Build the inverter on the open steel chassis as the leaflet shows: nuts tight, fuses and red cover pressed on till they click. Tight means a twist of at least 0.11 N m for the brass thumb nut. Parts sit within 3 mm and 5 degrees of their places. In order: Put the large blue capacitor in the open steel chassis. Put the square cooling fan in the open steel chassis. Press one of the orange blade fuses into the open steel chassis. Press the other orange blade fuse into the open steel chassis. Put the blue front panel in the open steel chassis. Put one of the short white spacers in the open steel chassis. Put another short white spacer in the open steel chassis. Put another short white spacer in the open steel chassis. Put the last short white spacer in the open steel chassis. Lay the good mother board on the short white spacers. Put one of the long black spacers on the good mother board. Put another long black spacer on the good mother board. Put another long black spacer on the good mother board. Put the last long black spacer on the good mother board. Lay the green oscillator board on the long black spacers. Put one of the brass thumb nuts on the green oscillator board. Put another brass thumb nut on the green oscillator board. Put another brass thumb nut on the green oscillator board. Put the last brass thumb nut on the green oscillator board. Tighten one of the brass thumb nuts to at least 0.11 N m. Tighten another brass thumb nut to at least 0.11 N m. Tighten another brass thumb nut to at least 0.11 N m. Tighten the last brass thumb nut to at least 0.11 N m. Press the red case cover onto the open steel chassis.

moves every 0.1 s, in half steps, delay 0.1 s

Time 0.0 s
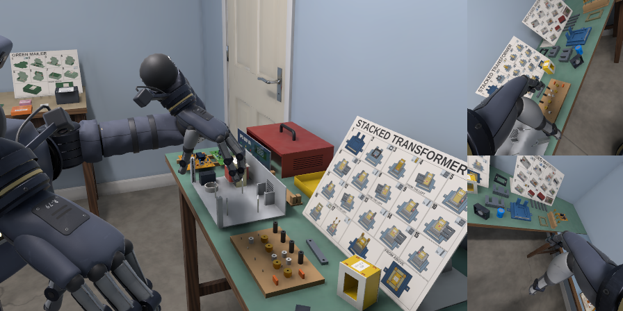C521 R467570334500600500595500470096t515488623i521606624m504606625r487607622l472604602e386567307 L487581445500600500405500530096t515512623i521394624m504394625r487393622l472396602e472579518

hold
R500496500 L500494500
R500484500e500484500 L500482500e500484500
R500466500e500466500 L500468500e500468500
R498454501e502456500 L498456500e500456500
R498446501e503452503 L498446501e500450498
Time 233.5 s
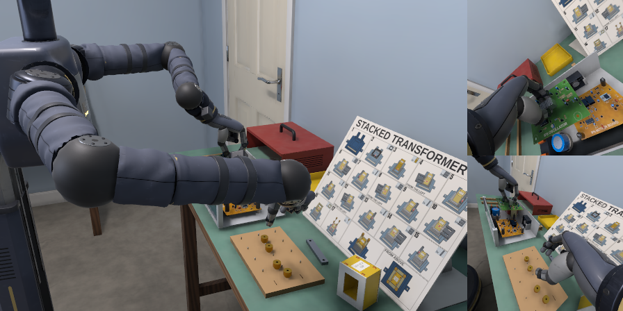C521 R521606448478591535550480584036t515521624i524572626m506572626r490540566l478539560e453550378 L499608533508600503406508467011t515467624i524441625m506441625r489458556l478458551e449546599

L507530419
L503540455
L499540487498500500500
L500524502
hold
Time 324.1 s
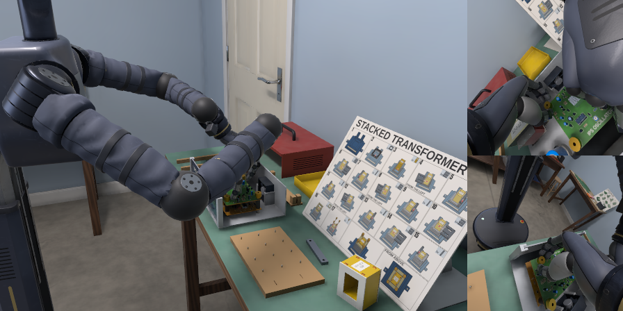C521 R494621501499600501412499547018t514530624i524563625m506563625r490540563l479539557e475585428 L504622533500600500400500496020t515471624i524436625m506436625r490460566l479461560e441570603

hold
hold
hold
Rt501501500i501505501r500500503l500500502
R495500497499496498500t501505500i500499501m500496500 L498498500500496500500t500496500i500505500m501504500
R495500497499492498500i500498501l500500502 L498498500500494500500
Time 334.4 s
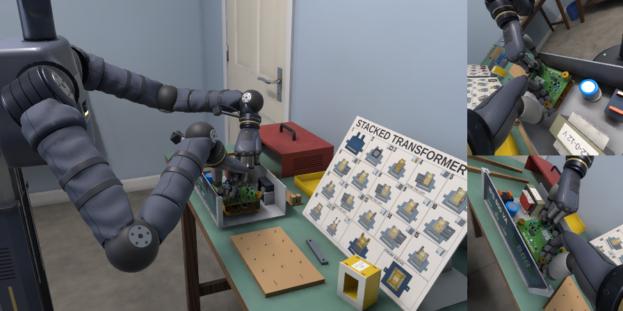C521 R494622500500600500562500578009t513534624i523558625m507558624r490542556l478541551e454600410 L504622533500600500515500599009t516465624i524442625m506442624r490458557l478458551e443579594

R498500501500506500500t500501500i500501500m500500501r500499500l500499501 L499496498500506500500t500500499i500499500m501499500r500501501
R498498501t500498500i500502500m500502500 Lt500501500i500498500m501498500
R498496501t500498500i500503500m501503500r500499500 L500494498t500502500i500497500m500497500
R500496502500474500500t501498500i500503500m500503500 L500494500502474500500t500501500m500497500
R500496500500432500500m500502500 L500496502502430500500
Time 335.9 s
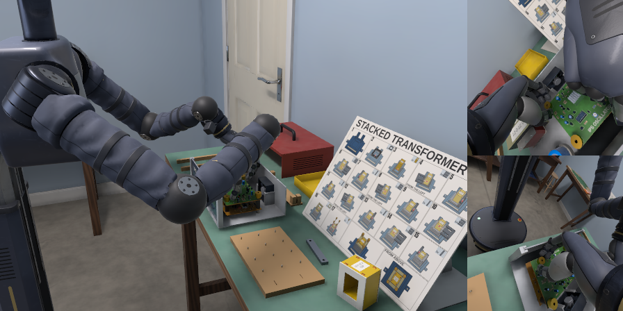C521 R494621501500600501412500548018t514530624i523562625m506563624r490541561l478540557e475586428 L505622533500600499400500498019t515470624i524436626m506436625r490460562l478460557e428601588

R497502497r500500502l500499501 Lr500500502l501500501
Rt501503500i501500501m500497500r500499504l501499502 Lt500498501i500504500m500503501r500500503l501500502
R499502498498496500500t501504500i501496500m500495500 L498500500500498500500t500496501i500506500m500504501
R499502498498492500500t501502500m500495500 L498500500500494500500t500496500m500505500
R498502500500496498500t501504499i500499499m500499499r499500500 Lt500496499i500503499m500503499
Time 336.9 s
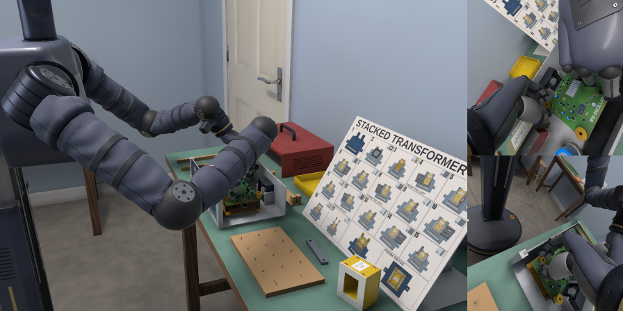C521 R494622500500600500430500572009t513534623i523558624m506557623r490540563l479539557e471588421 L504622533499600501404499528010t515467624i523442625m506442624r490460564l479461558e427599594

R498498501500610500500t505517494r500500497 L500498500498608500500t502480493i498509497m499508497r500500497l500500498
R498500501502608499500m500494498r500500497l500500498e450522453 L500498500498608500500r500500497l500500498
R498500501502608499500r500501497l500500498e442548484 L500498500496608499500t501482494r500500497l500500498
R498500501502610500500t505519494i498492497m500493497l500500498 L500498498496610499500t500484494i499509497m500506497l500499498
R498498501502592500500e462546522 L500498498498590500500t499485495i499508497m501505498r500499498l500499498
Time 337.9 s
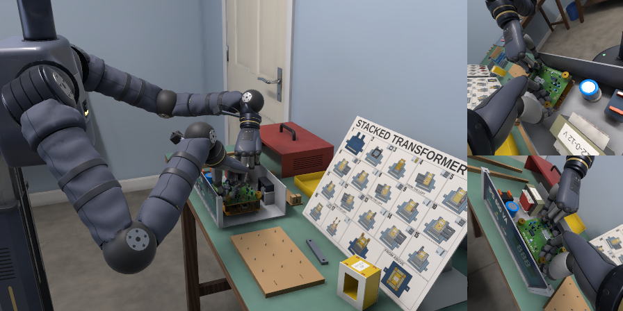C521 R494622500500600500563500578008t513535624i524557624m506558624r490541557l479541552e452602411 L504622533500600500515500599009t516466624i524442625m506442625r490459557l478459552e442583591

R500500502500504500500t500501500i500499500m500499500r500499500l500499500 L498500500500506500500t500499500i500500499m500500501r501501501l500501500
R500500502500506500500t500499500i500501500m500502500r500499501l500499501 Lt500501500i500499500m500499500
R500500502500502500500t500498500i500503500m500503500 L498498500t500502500i500497500m500497500
R500498500500478500500t501498500i500504500m500503500 L498496500500478500500t500502499i500496500m500496499
R500494500500434500500i500503500m500502500 L500494500500432500500
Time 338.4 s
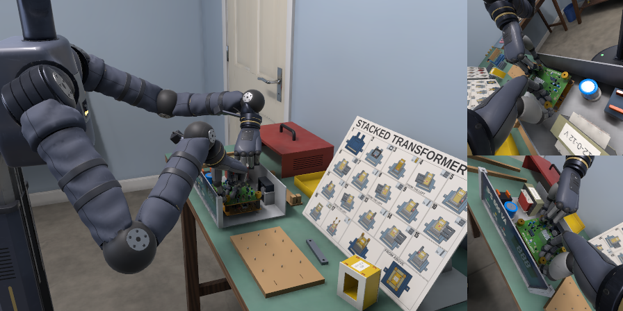C521 R494622500500600500564500577012t512532624i524559624m506560624r490541557l478540552e452602411 L504622533500600500518500598013t516469625i524440625m506441625r491460558l478459551e443582591

R500492500500402500500i500501500 L500496502500400500500m500498500
R500494500500392500500t500499500e544462506 L500498502500394500500e439554524
R502496500501392502500 L500498500500394500500i500499500m500498500r500500502l501501503e447558500
R502498500501394502500t501499500i500501500m500501500r500500502l501500502 L500500498500392500500t499501500m500498500r499500504
R500500500502394500500r500500503l501499502 L502500500502392499500r499501504
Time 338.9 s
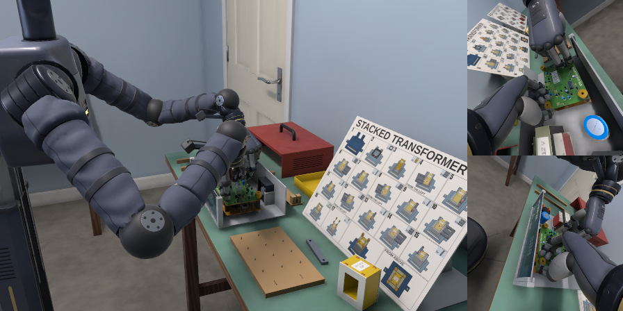C521 R493621500500600499485501599016t513530624i524562624m506562624r490541557l478540552e462593411 L504621533499600500438499579018t516470624i524437625m506437625r491460558l478460552e430593597

R500502500500390500500i500502501m500502501r500500504l501498503 L500504500502390499500t499501501m500499501r499500505l500501505
R500504500500392500500t501500500r500500504l501498503 L500506500500390498500r500500504
R500504502500428502500l500500502 L500506500500428500500i500499500r500499503
R500502500500472502500t501500500i500501500r500500502l500500502 L500502498502472500500r500500502
Rr500500502 Ll500500501
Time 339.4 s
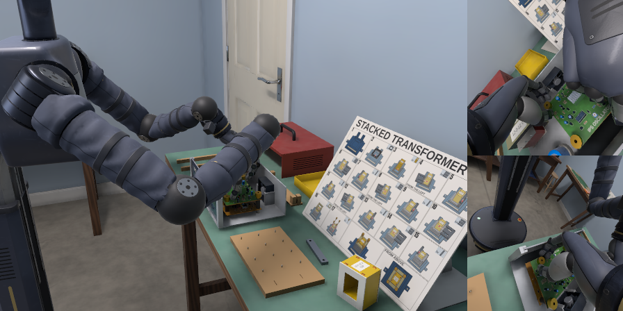C521 R494621501500600501413500548018t514530624i524562625m506564625r490541563l479538556e474587428 L505622533500600499400500498020t515471625i524436625m506435625r490460565l478461558e427602587

Ri500502500l500500502
Rt501503500i500499500m500497500r500500502l500501502 Lt500495500i500502501m500504500
R496502499498498500500t501504500i501497500m500496500 Lt500494500i500504501m500505500
R496504499m500495500e505494497 L498502500500498500500t500494500i500505500m500506500
R499504498500496498500t500499500i500497501m500495500r500500501e506490493 L500502500500496500500t500499500i500507500m500506500
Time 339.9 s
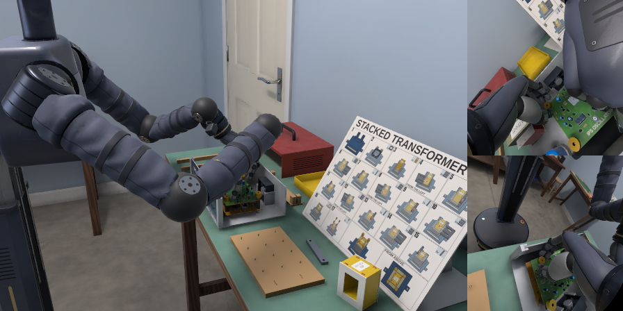C521 R494622501499600500411499546015t515531624i523561625m506561625r490540565l478539559e475586429 L504622533500600500400500495016t515469625i524437626m506439626r490460566l478461559e427602586

R499502498500496498500i500501501m500495500e505490495 L500502500500496500500t500500499i500507499m500506499
Ri500502500m500495500e503492497 Li500507499m500500499
R500502500500508500500t501503499i500498499m500499499 L498502500500506500500t501491498i499502499m500503499
R500502500500544500500t501510498i499495499m500497498r500500498l500500499 L498500500500544500500t501483495i498504498m500506497r500499498l501499498
R499500498498584500500t502516495i499492497m499494496r500500497l501500497 L498500500500584500500t502477493i498507497m499510496r500500497l501499497
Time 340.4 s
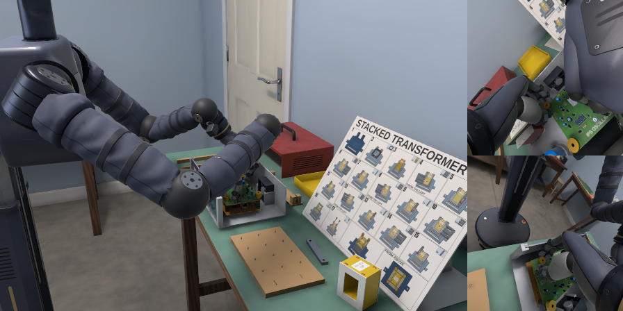C521 R494622501500600500411500546012t515530624i524559625m506556626r490540566l478539559e476584428 L504622533500600500400500495011t515468625i525444626m506442626r490460566l478461559e427603586

R500500498500602500500t502516495i499492497e450530426 L500500500500602500500t502478492i498510496m499511495r500500497
R500500498500606498500t504517494i499492497m499492496r500500497l501501497 L500500500500608500500t501478492i498511496r500500497l501500498
R500498498500608498500t505519494i498492497r500500497 L500500500498608500500t500478492r500500497l501499498e523462524
R500498500502604500500t506519494i498491497m500491496r500500497l500500498 L500498500498602500500t499478492r500500497l500500498
R498498500502566500500r500500497l500500498 L500498498498566500500r500500497l500500498
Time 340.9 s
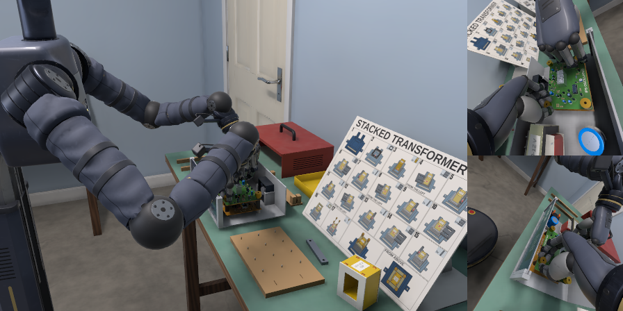C521 R494622500500600499482501598008t512533623i524557625m506556625r490540562l479540555e464590410 L504622533500600501435499576007t518465624i525443626m505444625r490460562l479460555e429593598

R498498500502524499500l500500498 L500498498498526500500t497481493m500508496l500500498
Rm499490495r500501497l500501498 Lt497479492m500508496r500499497l500499498
Lt497478492l500499498
hold
Rt508519493i497491496r499501499l500501499 Lt496478492r500499499l500499499
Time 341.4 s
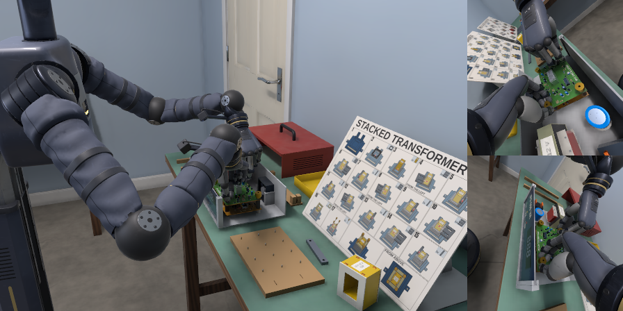C521 R494622500500600500511500599008t512534624i524556625m506556625r490541558l479541552e460592406 L504622533500600500461500592007t518465625i525443626m505444625r490459558l478459552e432590597

R500498500500508500500 L498498500500506500500
R500498500500522500500 L498498500500520500500
R498498500500530500500i498490496r500501499l500500499 L500500498500530500500t496479491i497512495r499499499
R498498500500534500500 L500500498500534500500
R498498500500528500500 L499498498500528500500
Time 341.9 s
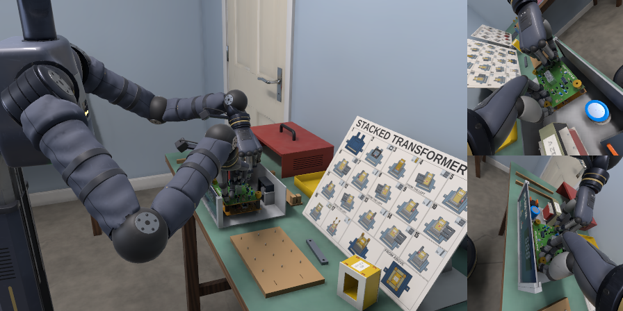C521 R494622500500600500525500597008t513534624i524557625m506556625r490542557l478542551e459593406 L504622533500600500472500596007t517465625i525443626m505444625r490458557l478458551e434589596

R498498500500514500500 L498498500500516500500
hold
hold
R498498501500504500500t507515495i498491497m500492497 L500496500500504500500t496482494i498509497m500507497
R498496501500508500500t503506499i499497499m500497499 L500496500500506500500t498493498i499503499m500503499
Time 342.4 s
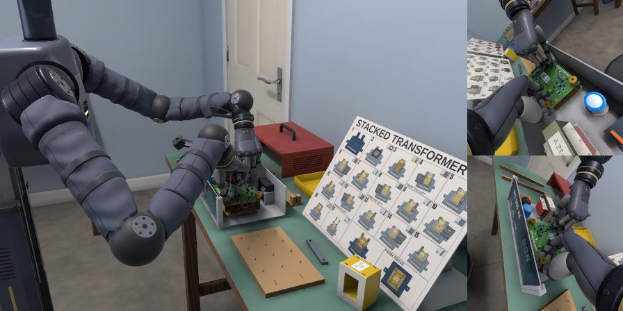C521 R494622500500600500537500593008t513534623i524557625m506556625r490543556l478542551e457594406 L504622533500600500486500599007t517465624i524443625m505444625r489458556l478458551e437588595

Rt500499500i500501500m500501500 L500496498500504500500t500501500i500499500m500499500
R498494500t500498500i500502500m500502500 L500494500t500502500i500498500m500498500
Rt501498500i500503500m500503500 L498494500t499502500i500497500m500497500
R500496500498490500500t501498500i500504500m500503500 L498496500500490500500t499503500i500496500m500496500
R500498500498456500500i500503500 L500498502500456500500t499504500i500495500m501494500r500502503l500500502
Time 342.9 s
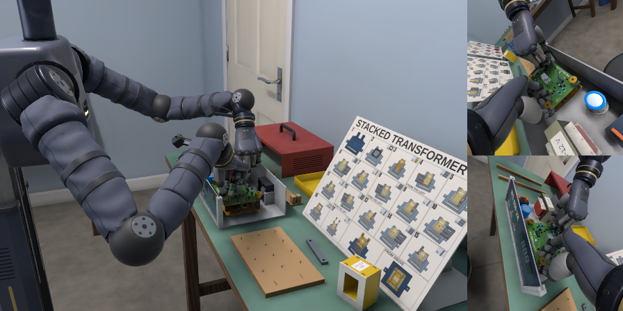C521 R494621500500600500540500592014t512531624i524559625m506559626r490543556l478542551e457594406 L504621533500600500489500599013t517469625i525441626m505441626r489458556l478458551e437587594

R500498500500422500500i500502500m500503500r500499502l500499501 L500498502500420500500t498503500i499496500r500502506l500501503
R502498500500406500500t501500500i500502500r500497503l501497503e537480527 L500500502500406500500t499500500r501502506l501503504
R500498502500402500500t502500500m500502499r500498506l500499504 L500500500500404500500r500500502l501502505
R500498500501402502500m501502500r500499504l501499503 L500500498500402500500r500500502l500500503
R502500500500404502500r500500503 L500500498500402500500t499499500r500500502l500500503
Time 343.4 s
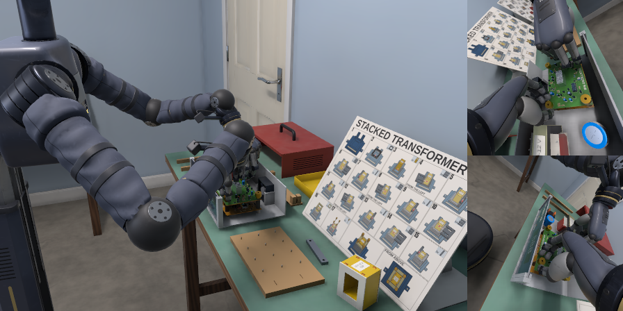C521 R493621500501600499472501596019t514529624i524563625m506563625r490540560l478540554e466589411 L504621533500600500428499569021t516471625i524436626m506436626r490460562l479461556e429593599

R500504500500404500500r500500502l500500502 L500504498500404500500
R500506500500410500500r500500502l500500502 L500506500500410500500r500500502
R500504500500444500500r500500502 L498504500502442500500r500500502l501500501
R498502500500480500500i500501501r500500502l500500502 L499502498
Ri500502501r500500502
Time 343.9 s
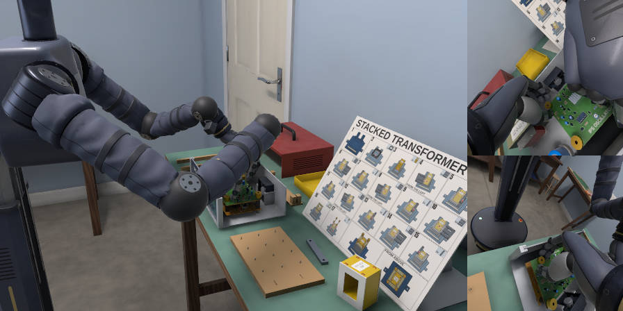C521 R494621501500600501412500548019t515529624i524563625m507564625r490540564l478539557e476585428 L505621533500600499400500497020t515471625i524435626m506436626r490460565l479461559e428601589

Rl501500502
Ri501502500l501500501 L498500500500500500500
Ri501503500
R499502498498500500500t500504501i501496500m500495500l500500501 Lt500493500i500506500m500505500
R499504498498498500500 L500502500500498500500
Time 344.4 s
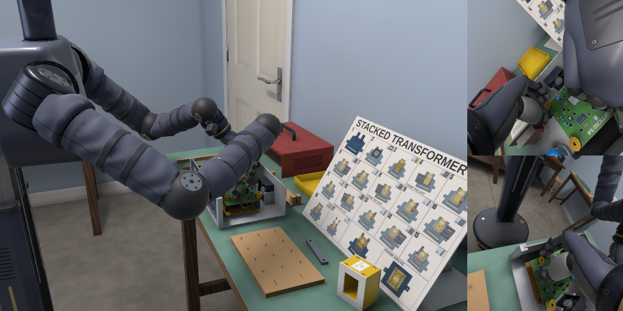C521 R494621501500600500411499546019t515530624i523563625m507564625r490540566l479539559e476585428 L504622533500600500400500496020t515470625i524436626m506436626r490460566l479461559e428601588

R499504498500496498500t500504500i500496500m500494500 L500502500500496500500t500498500i500507500m500506500
R500502500500496498500t501500500i500495500m500494500 L500502498500494500500t500499499i500507500m500506500
R500502500i500495500m500494500 Li500502500m500506500
R500502500500502500500t501503500i500499500m500499500 L500502500500502500500t501490497i499503498m500502498
R500502498500528500500t501512497i499497498m499497498r500500499l500500499 L498502500500528500500t502481495i498506497m500504497r500499498l500500498
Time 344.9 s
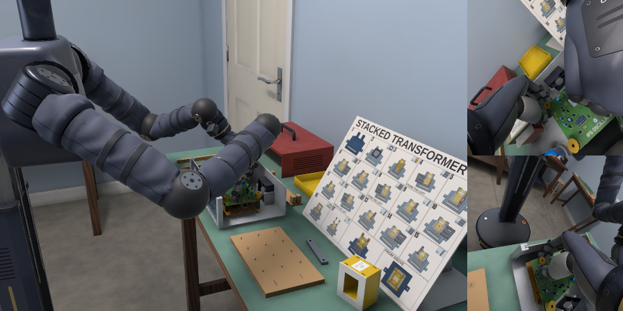C521 R493622501500600500410500544012t515530625i524557626m507556626r490540566l479539560e476585429 L505622533500600500400500493012t514469625i524443626m506443627r490460566l479461559e428601587

R500502498500570500500t502520494i498493497m499494496r500500497l500500497 L498502500502570500500t503476492i498509496m500507495r500500497
R500500498500598500500t503524491i498490496m499490495l501500497 L500500500500598500500t502480494m500507497r500500497l501500497
R498500500500606500500t505522492i498490496m500492496r500500497 L500500500498606500500t502479493i498511496m500507497r500500497
R498500500500606498500t508522492i498489496m500491496r500500497l501501498 L500498500498606500500t500478492i498512496m500508497r500500497l501499498
R500498500502604499500t510522492m499489495l501500498 L500498498498604500500i497513495r500500497l500500498
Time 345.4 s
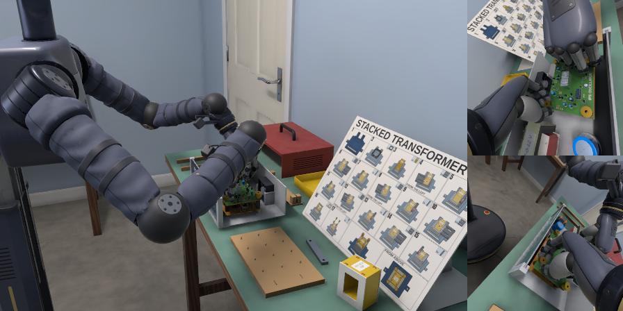C521 R494622500500600499464501593007t509534624i524556625m507557625r490540562l479539557e468589415 L504622534500600501422499563007t519465625i524441626m506444624r490460562l479461556e428595598

R500498500502584500500i497491497r500500497l500500498 L499498498498582500500t496479492i497514495r500500497l500500498
R500498500502542500500t512521492l500500498 L499498498498542500500t495479492m500505497l500500498
Rt512519494i497492497r500501497l500500498 Lt493479491r500499497l500499498
Rt512521492i497491496l500501498 L497498497
Rt512522492l500501498
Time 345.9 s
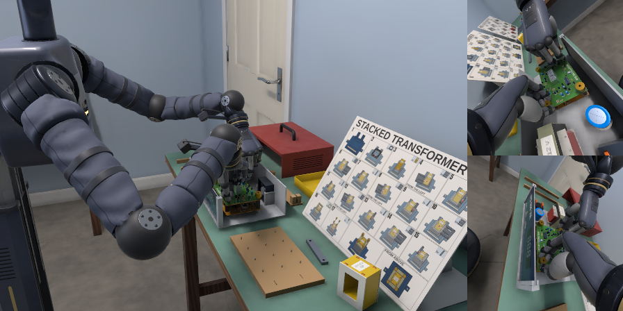C521 R494622500500600500511500599007t510534624i524556625m506557625r490540558l479540553e460591406 L505622534500600500460500592006t520464624i524441626m506445624r490459558l479460553e433588599

R500498500500508498500t512522492r500501499 L497498497500508500500t492479492r499499499l500499499
R500498500500522498500l500501499 L497498497500522500500
R500498500500530500500 L497498497500530500500
R500498500500534500500t512522492i498490496r499501499 L497498497500534500500t491479491r500498499l500499499
R500498500500528500500 L497498497500530500500
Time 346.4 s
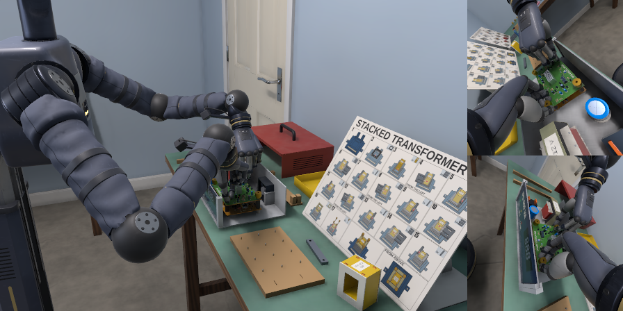C521 R494622500500600500528500596007t511534624i524556625m506557626r490541557l478542551e459592406 L505622534500600500475500597006t519464625i524441626m506445624r490458556l478459552e435587598

R500498500500514500500
hold
Rt513523492m500488494r500501499 Lt491479491m500504498
hold
R500498500500502500500t508513497i498494498m500493497 L497498497500504500500t495488496i499508497m500503499
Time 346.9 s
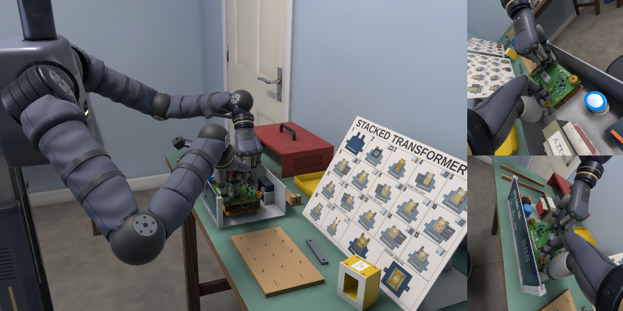C521 R494622500500600500536500593007t511534624i524556625m507557626r490542556l478542551e458593406 L505622534500600500485500599007t517465625i524441626m506445624r490457556l478458551e437586596

R498498500500506500500t500501500i500499500m499499500r500499500 L499496498500506500500t501499500i500501500m500501500
R496496499500508500500t499499500i500501500m499501500 L499494498502506500500t501501500i500498500m500499500
R496496501t499498499i500502499m499503500 Lt500502500i499497500m500497500
Rt501497499i500503499m499504499 L496494499t499503499i499496499m500496499
R498496500500498500500t502496500i500506500m500507500r500499502l500499501 L496496499500498500500t499504500i500495500m500494500r500501502l500501501
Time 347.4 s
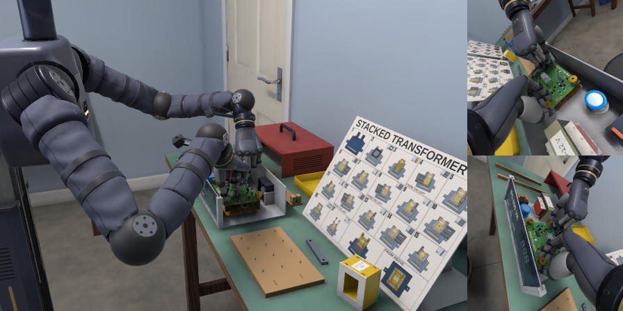C521 R494621500500600500540500592013t510531624i525558625m506559626r490542556l478542551e458594406 L505622533500600500488500599013t518468625i524439626m505442625r490457556l478458551e438585596

R498496500500478500500t503497500r500499506l501498503 L498496501500478500500t498504499m501494500r500502504l501502503
R500498500498440500500t503499500i499503500m501503500r500499504l501498505 L501498502500440500500t498501500i500499500r500503505l501502506
R502498500498412500500t502501500i499501500r500500503l500500504 L501500502500414500500t498500500r500501506l500501504
R502498500500404500500t502501500r500500502l500500502 L500500500500404500500e462530513
R502498500501404502500l500500502 L500498500500402500500m500500501r500499503l500500502
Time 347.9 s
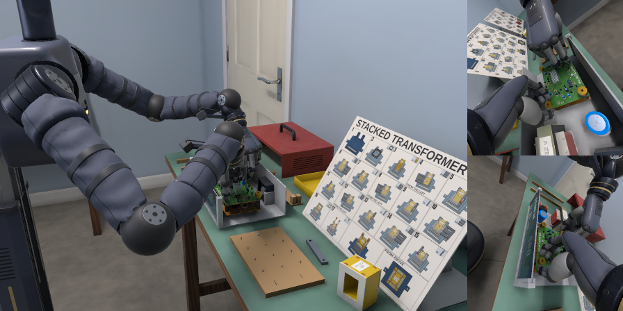C521 R494621500501600499492501600021t514529624i524564625m506564625r490541561l478540556e462590407 L504621533500600501444499583021t516471625i524435626m506436625r490459562l478460556e432588600

R500498500501402502500r500500502 L500498498500402500500r500500502
R500500500500402500500r500500502l500500502 L500502498500402500500r500500502
R500506500500404500500r500500502 L500506500500402500500t499499500l501500501
R500506502500422500500r500500502 L500506500502422499500r500501501
R500502500500460500500r500500502l501500501 L500504498502460499500l500500501
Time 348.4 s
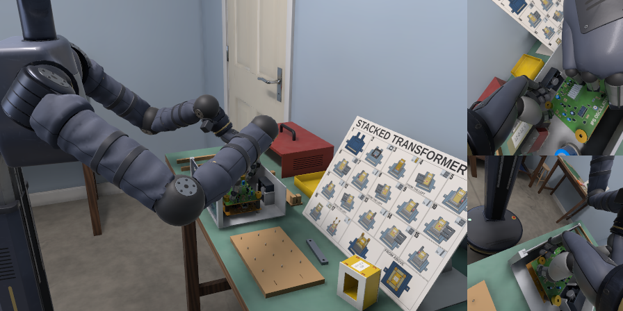C521 R494621501500600501417500555020t515529624i524564625m507564625r490540564l478540558e474585423 L505621533500600499400500506021t515471625i524435626m506436626r490459565l479460558e428598593

Ll500501501
L498500500
Ri501502501
R498502500498498500500t500504501i501497501m500495500l500499500 Lt500494500i500506500m500506500
R498504500t500504500 L498502500500498502500
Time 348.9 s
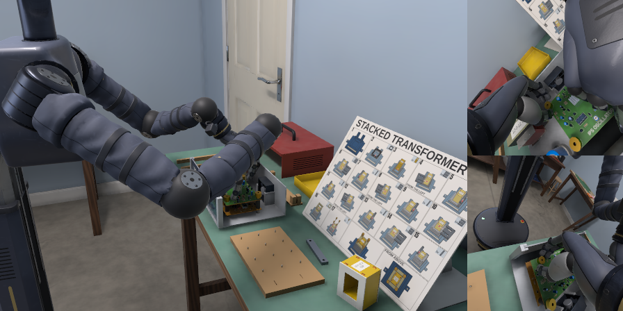C521 R494621501500600500411500546020t515529624i523563625m507564625r490540566l479540559e476584428 L505622533500600500400500496020t515470625i524435626m506436626r490460566l478461559e429600590

R499504498500496498500t500505500i500494500m500495500 L500502500500496500500t500499500i500507500m500506500
Rt500501500i500493500m500494500 L500502500500494500500i500507499m500506499
R500502500500498500500i500493500 Lt501494498i500503499m500502499
R500500500500500500500t501503499i499497499m500499499 L500502500500502500500t502485496i499505498m499504498r500500498l500500499
R500500500500524500500t501511497i498495497m499497498r500500499 L498500500500524500500t503477493i498508497m499507496r500500497l501500497
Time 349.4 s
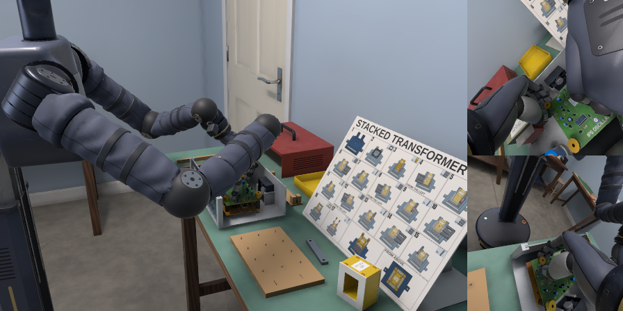C521 R493622501500600500410500544012t514530625i525557627m507557626r490540566l479539559e476584428 L505622533500600500400500493012t514469625i524442626m507442626r490460566l478461559e429600589

R502502500500566500500t502520494i498492496m499494496r500500497l501500498 L500500498500564500500t503475491i498510496m499509495r500500497
R500500500500596500500t503524491i498488495m499491495 L500500498500596500500i497512495m500510495r500500497l501499497
R500500500500604500500m500493497r500500497l501500497 L500500500500606500500m500509496r500500497
R500500502500604500500t507521492i497489496m500492496r500500497 L500500500498606500500t500478492r500500497l501499498
R500498502502604499500m500490496r500500497l501500497 L500498498498604500500t497479492i498513495m500506497r500500497l500500498
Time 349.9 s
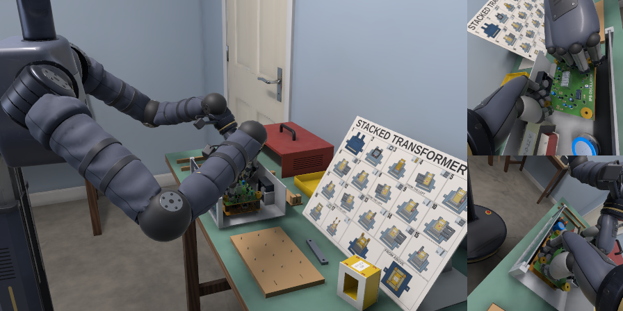C521 R494622500500600499462501593006t509535623i525555625m506557625r490540563l479539557e469588415 L504622534499600501421499561006t520465624i524441626m506446624r490460561l479460555e428593599

R502498500502588499500t512520493m499489495r500500497 L499498498498588500500t493480492i498515494m500504498l500500498
R498498500502546500500t513519493i496488495m499493496r500500497l500500498 L497496495498548500500t490481492r500499497l500500498
L497496497498514500500
Rt515519494m500494498r500501498l500501498 Lt488481492m501501499l500499499
Lt487481492r499499499l500499499
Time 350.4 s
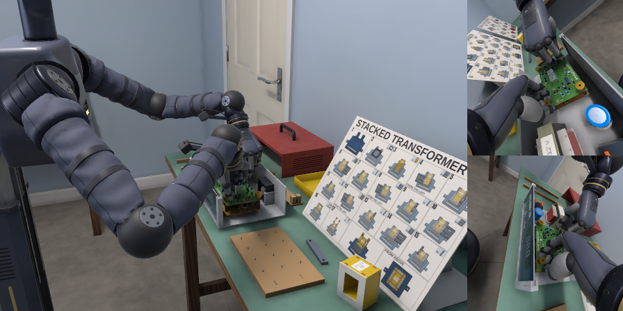C521 R494622501500600500511500599003t507536623i525555625m506554623r490540559l479539553e461590406 L505623534500600500460500592003t524463624i525441626m505448623r490459557l479460552e433587600

R496498499500506500500t517519493r499501498 L497496495500506500500t486482492
R496498499500520500500 L497496495500520500500
R496498499498530500500t518519492i496487494m499494496r500501499l500501499 L497496495500530500500t485481492r500498499l500499499
R496498499498534500500 L497496495500534500500
R492498500500528502500t517518493i496484493m500496498r500502499 L497496497500530500500
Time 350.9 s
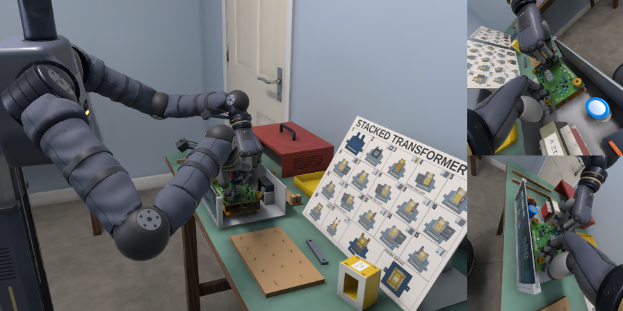C521 R495622500501600500528500596001t509538622i524557626m506550622r490541557l479540551e460591405 L505623534500600500475500597004t524463624i525441626m505448623r490458556l478458551e435586599

R489498502500514502500t508517494i498488495l500501500 L495496497500518498500m501500500
R489498502500504500500
Rt508517494i497486495m500498499l500501500
hold
R491496502498500501500t509514496i497487496 Lt493489496i497509497
